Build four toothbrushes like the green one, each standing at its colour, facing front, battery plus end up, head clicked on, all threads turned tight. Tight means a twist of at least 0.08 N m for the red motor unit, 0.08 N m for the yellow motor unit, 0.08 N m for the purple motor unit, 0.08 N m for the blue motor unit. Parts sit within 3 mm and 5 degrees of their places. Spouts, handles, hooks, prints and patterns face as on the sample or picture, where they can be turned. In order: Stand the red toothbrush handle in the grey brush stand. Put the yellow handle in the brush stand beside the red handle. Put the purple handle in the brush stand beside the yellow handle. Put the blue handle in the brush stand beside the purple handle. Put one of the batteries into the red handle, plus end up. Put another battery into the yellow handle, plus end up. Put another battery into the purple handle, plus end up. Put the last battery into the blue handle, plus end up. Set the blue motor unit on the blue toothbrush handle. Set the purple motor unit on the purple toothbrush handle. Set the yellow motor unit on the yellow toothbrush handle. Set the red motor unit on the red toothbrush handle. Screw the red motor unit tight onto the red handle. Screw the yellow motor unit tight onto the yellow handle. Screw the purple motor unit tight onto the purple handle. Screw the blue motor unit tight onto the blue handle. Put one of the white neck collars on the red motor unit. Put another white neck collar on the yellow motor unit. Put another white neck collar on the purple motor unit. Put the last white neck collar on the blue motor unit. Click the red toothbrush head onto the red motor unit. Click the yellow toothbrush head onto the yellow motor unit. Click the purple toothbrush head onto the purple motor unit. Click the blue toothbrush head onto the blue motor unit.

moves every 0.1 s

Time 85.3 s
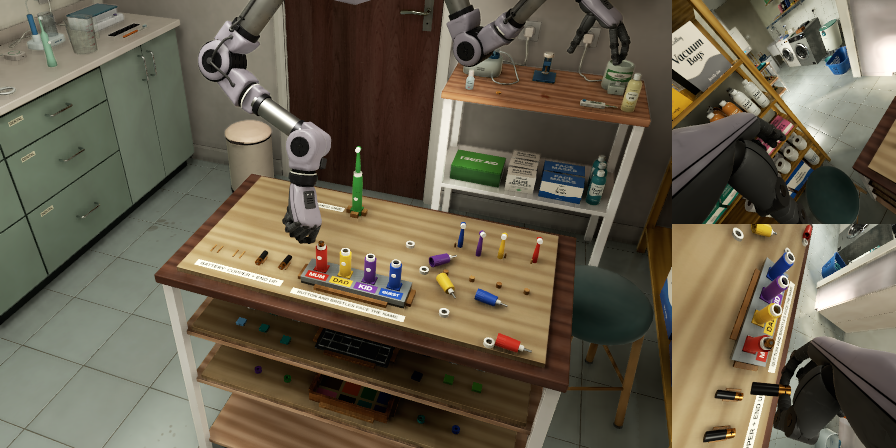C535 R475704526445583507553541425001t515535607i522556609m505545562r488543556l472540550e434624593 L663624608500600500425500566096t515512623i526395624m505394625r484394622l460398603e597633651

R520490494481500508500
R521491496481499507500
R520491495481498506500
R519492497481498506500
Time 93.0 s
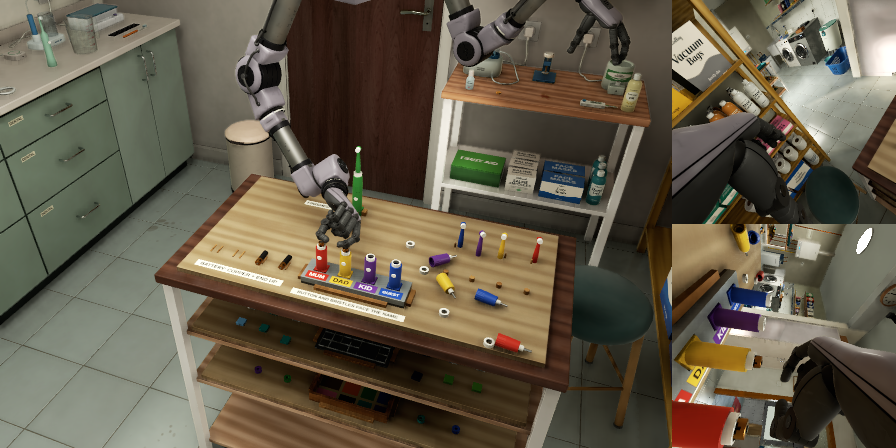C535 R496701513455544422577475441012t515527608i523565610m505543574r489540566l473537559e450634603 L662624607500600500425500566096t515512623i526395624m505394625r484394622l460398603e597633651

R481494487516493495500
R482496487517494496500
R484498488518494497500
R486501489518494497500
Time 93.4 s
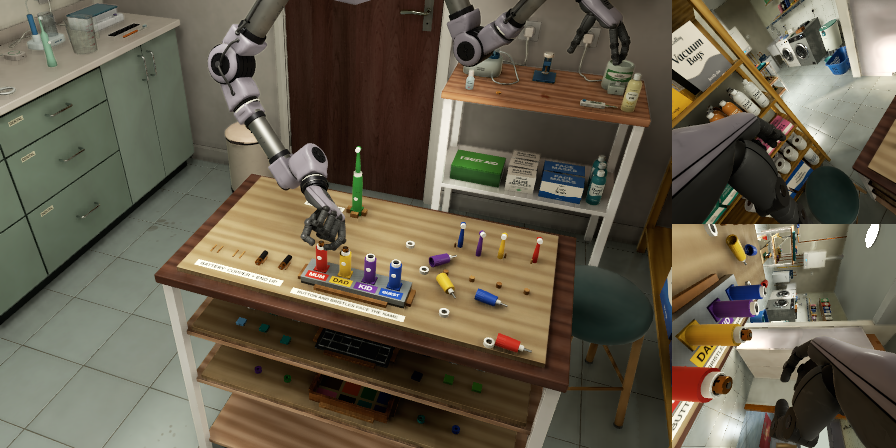C535 R489701508465564432581484444012t515527608i523565610m505543574r489540566l473537559e436625595 L663624607500600500425500566096t515512623i526395624m505394625r484394622l460398603e597633651

R487503489518495498500
R488505489519496498500
R488506490518496498500
R487508491518496498500
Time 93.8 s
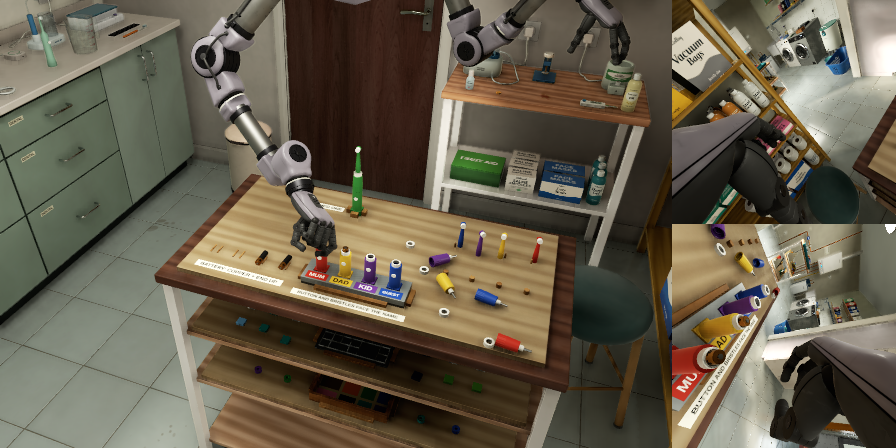C535 R484703504472581449585496447012t515527608i523565610m505543574r489540566l473537559e429619587 L663624608500600500425500566096t515512623i526395624m505394625r484394622l460398603e597633651

R487510493518496497500
R488513497518497496500
R487516501518498496500
R487518507519499495500
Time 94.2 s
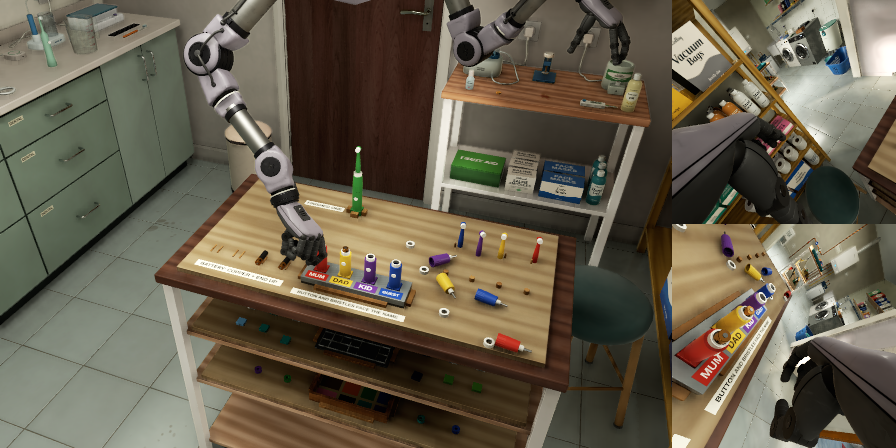C535 R479709503479593470587504451012t515527608i523565610m505543574r489540566l473537559e427616580 L663624607500600500425500566096t515512623i526395624m505394625r484394622l460398603e597633651

R488518513519499495500
R489519519518500494500
R491519523518501492500
R490519526517503491500
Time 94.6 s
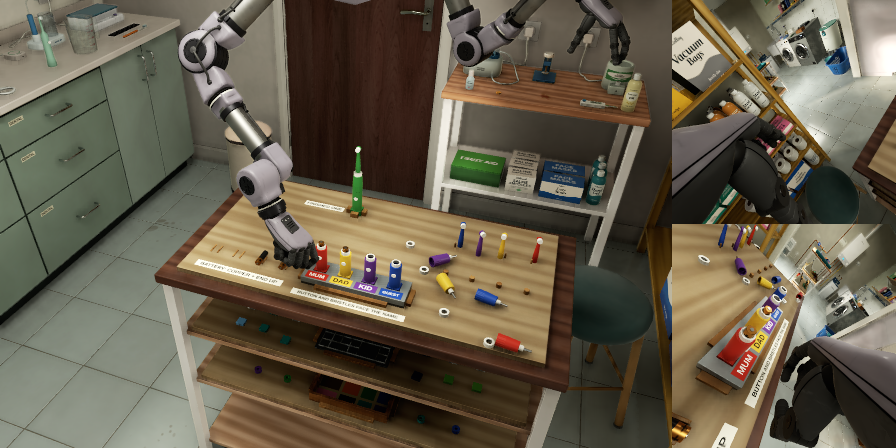C535 R475717511488599494588508453012t515527608i523565610m505543574r489540566l473537559e425613574 L663624608500600500425500566096t515512623i526395624m505394625r484394622l460398603e597633651

R488518526517505491500
R483517528516507491500
R478516528514508491500
R468515528512510492500
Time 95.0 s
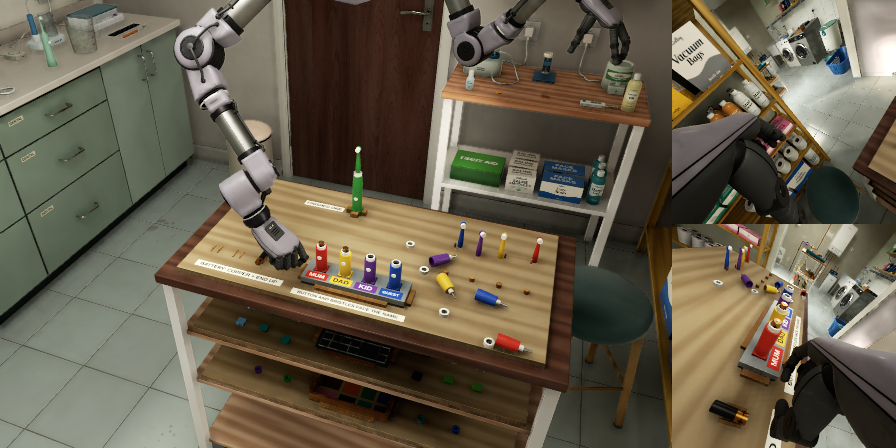C535 R469724523501599516585507448012t515527608i523565610m505543574r489540566l473537559e424610570 L663624607500600500425500566096t515512623i526395624m505394625r484394622l460398603e597633651

R461513528510511494500
R459511526506509497500
R464510522503505499500
R478508515501502500500
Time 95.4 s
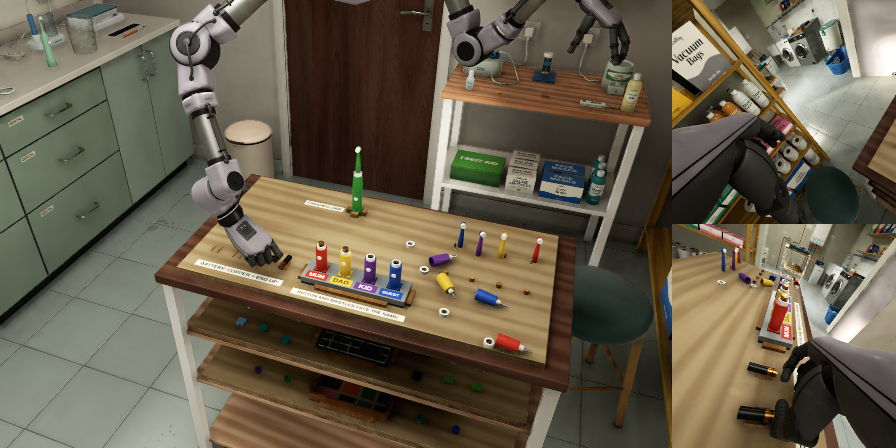C535 R454728534509597523579507439012t515527608i523565610m505543574r489540566l473537559e423608570 L662624608500600500425500566096t515512623i526395624m505394625r484394622l460398603e597633651

R489505508501501501500
R496502504
hold
hold
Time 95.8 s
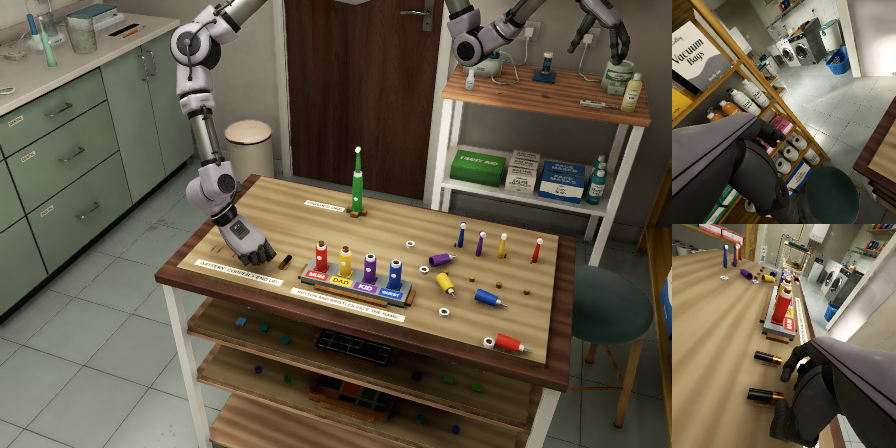C535 R451730536509597524578508438012t515527608i523565610m505543574r489540566l473537559e423608571 L663624608500600500425500566096t515512623i526395624m505394625r484394622l460398603e597633651

hold
R500506500500501500500
R500511500t500502500i500498500
R501513501500501499500t500505500i499495500
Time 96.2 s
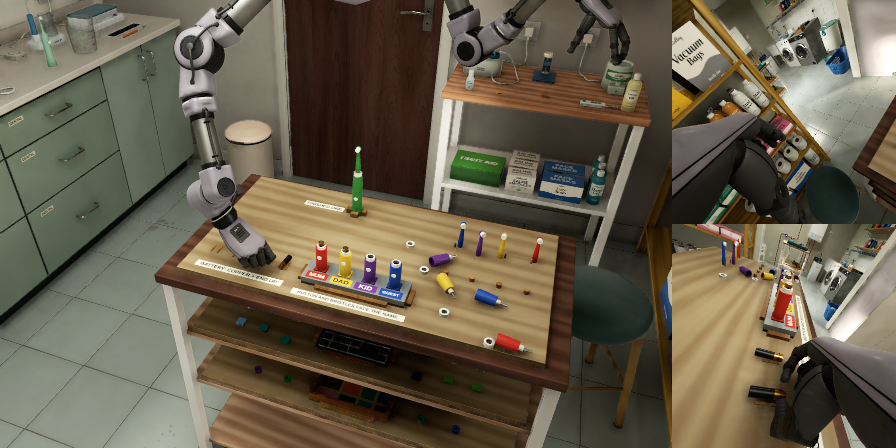C535 R451733536509597524577508437010t515528608i522564610m505543574r489540566l473537559e424610571 L663624608500600500425500566096t515512623i526395624m505394625r484394622l460398603e597633651

R500512500
R500509500i499495500
R501506500t500502500i499495500
R500503501t500502500i499495500
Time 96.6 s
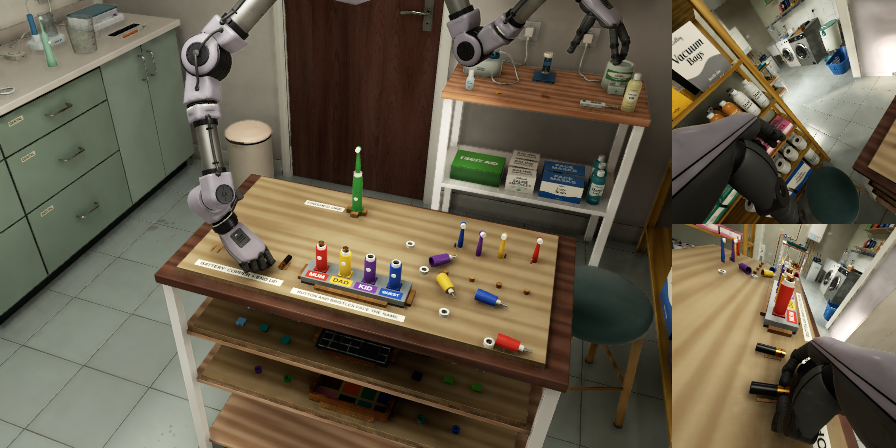C535 R452736536510597524577508437004t515532608i522559611m505543574r489540566l473537559e428614572 L662624607500600500425500566096t515512623i526395624m505394625r484394622l460398603e597633651

R500503501t501501499i500496497
Rt501507497i499491494m500500497r500500498l500500498
Rt502513494i499486490r500500497
Rt502514494i499484490m500500497l500500497
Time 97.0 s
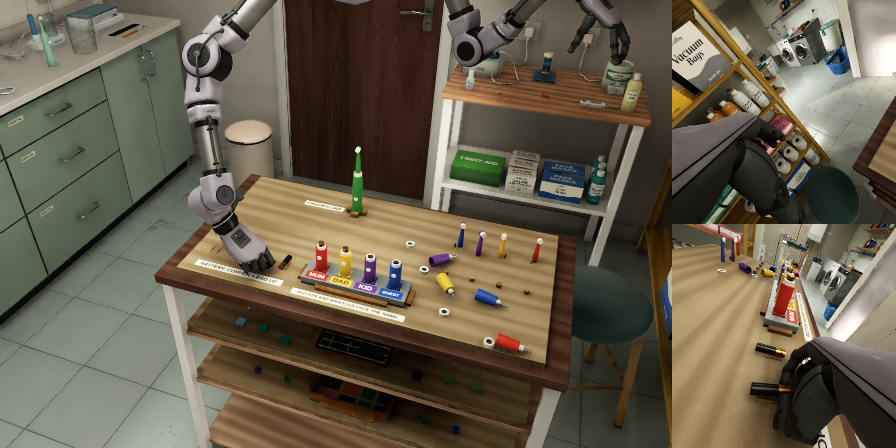C535 R452736536510597524577508437001t515535606i522558609m505543572r489540563l473537557e428615572 L663624607500600500425500566096t515512623i526395624m505394625r484394622l460398603e597633651

Rt503514495i499483490m500500497r500500497
Rm500500497r500500497l500500498
Rm500500497l500500498
R498500502t503513495i499483489m500500497r500501497l500500498
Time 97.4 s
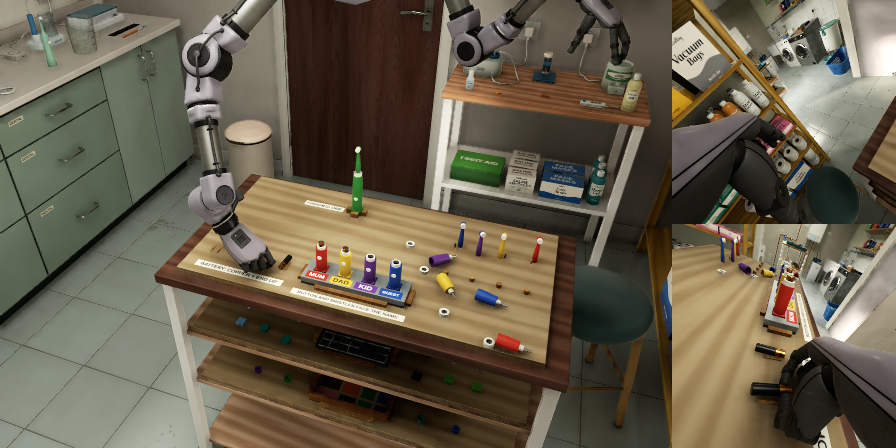C535 R452736536510597524577508437000t515535606i522557610m505543568r489540560l473538555e428615572 L663624607500600500425500566096t515512623i526395624m505394625r484394622l460398603e597633651

R498492502
R498484502501499502500m500500497r500501497l500501498
R495485502501496507500
R495492501500492511500
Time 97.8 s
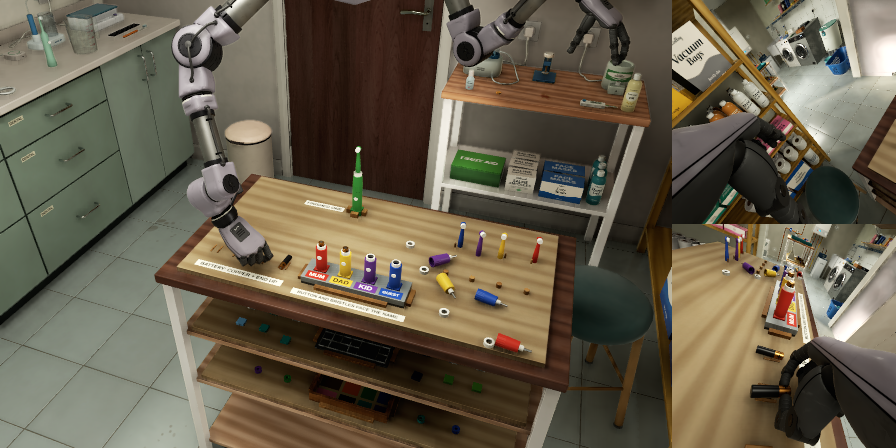C535 R450731537503597525579513440000t513535607i522556609m505544565r488542557l473538552e423609572 L662624607500600500425500566096t515512623i526395624m505394625r484394622l460398603e597633651

R499494499499489513500m500501498r500501499l500501499
R504491495498488513500
R510488493496489512500
R515485494494490512500t505514493m500501499l500501499
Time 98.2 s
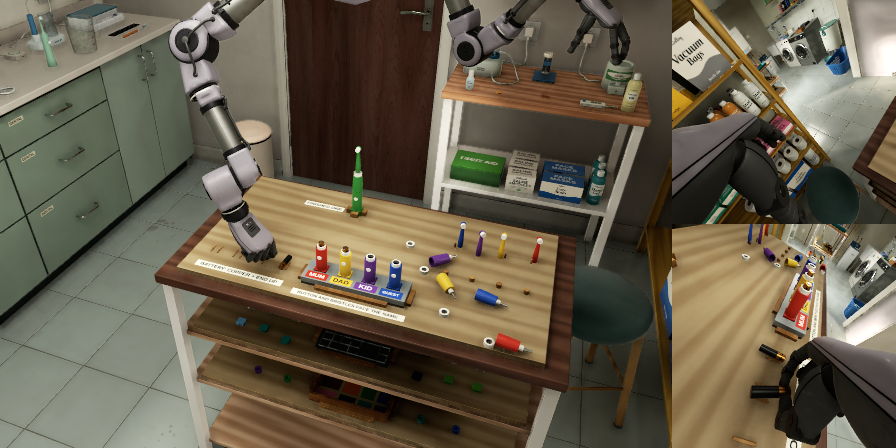C535 R452727535482596521584526452000t513535607i522556609m505545563r488543556l472539552e421608576 L663624607500600500425500566096t515512623i526395624m505394625r484394622l460398603e597633651

R519481496491491511500
R525477495487493510500
R530474494485495508500
R536471492482497507500
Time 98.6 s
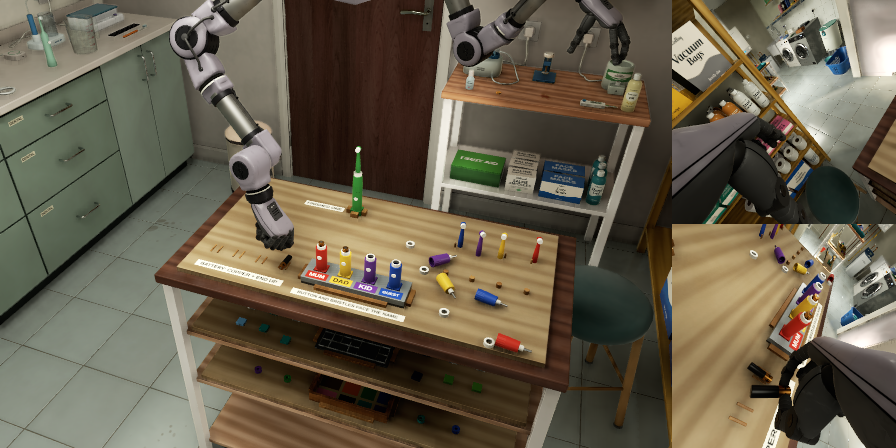C535 R462717532468595502585529455001t514535607i522556609m505545562r488543556l472540551e419608584 L663624608500600500425500566096t515512623i526395624m505394625r484394622l460398603e597633651

R538470489480499506500
R540470488479501504500
R542471486479503502500
R541473486479504501500
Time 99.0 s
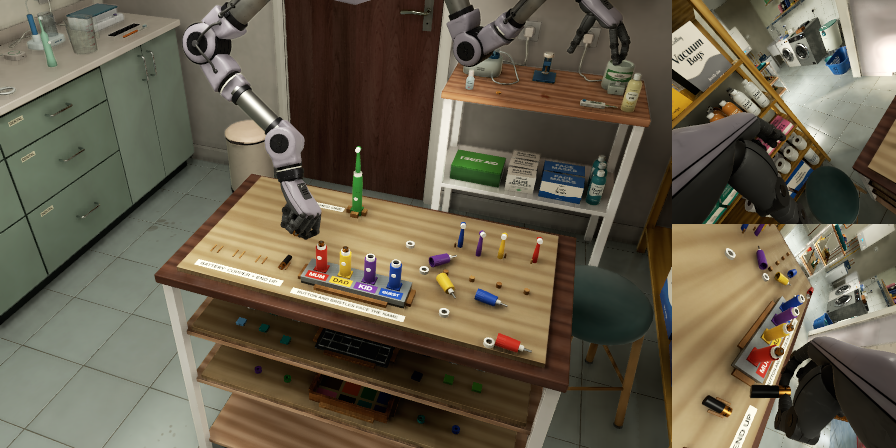C535 R478705526463590476582519446001t514535607i522556609m505545562r488543556l472540551e424614596 L662624607500600500425500566096t515512623i526395624m505394625r484394622l460398603e597633651

R541476485479505501500
R539481484479505501500
R539485484479505501500
R537491485479505501500
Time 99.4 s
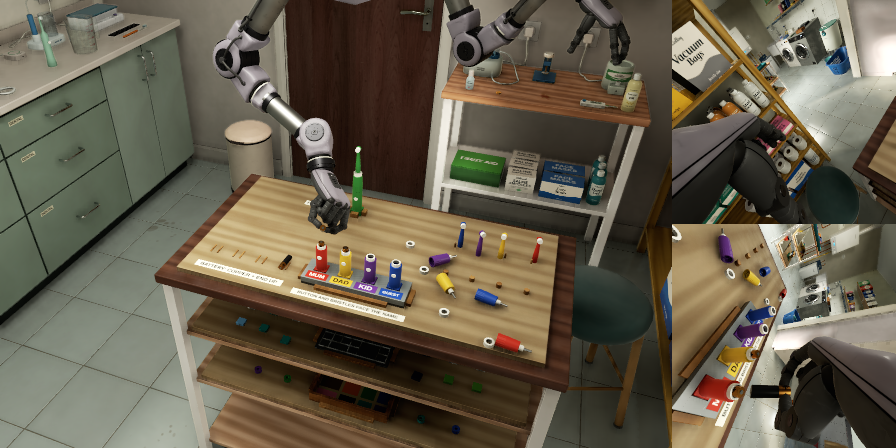C535 R494697519459579454577503437001t514535607i522556609m505545562r488543556l472540551e438626607 L662624607500600500425500566096t515512623i526395624m505394625r484394622l460398603e597633651

R534496487480505501500
R529501488480505502500
R526503490479505502500
R523505492479504503500
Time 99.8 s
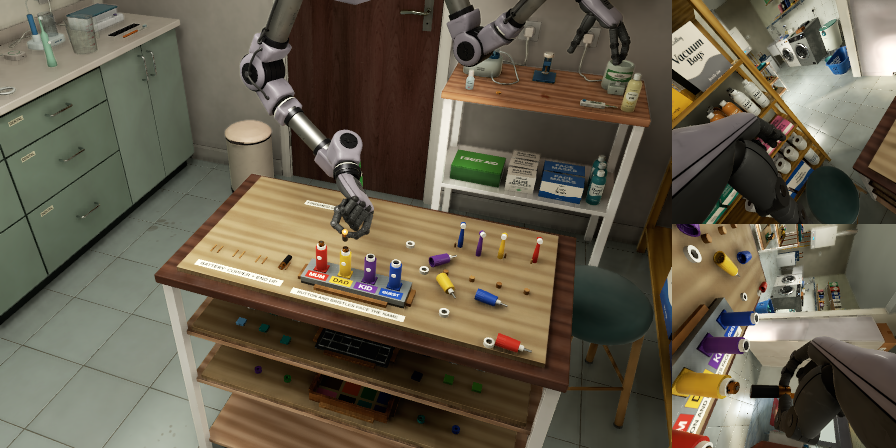C535 R506697514453562437572486432001t514535607i522556609m505545562r488543556l472540551e454635609 L663624607500600500425500566096t515512623i526395624m505394625r484394622l460398603e597633651

R521505494480504504500
R520505497481503505500
R521505499481503505500
R520505502482502506500
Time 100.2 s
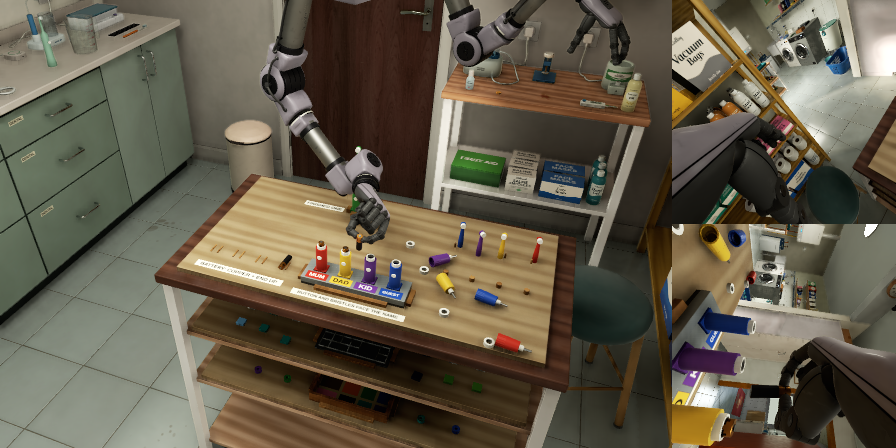C535 R514698512446539426570473435001t514535607i522556609m505545562r488543556l472540551e467640606 L663624608500600500425500566096t515512623i526395624m505394625r484394622l460398603e597633651

R519504503485502506500
R514503504490501505500t506514493
R508502502
R502501501499500501500
